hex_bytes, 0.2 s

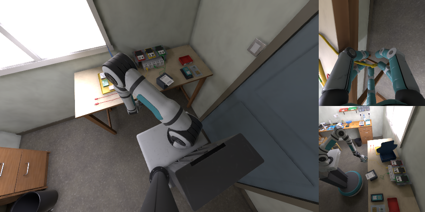R -226 900 476, -15 81 56, -49 44 -76, 35, tips 0 -26 146, 26 -8 146, 13 21 146, -17 19 146, -23 -7 146. Base. Camera 1692, 0 89 46, 100 0 0

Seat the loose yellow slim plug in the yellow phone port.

800800800800800800C058008008008008008007FA7F17FC8127F77FE800800800800800800
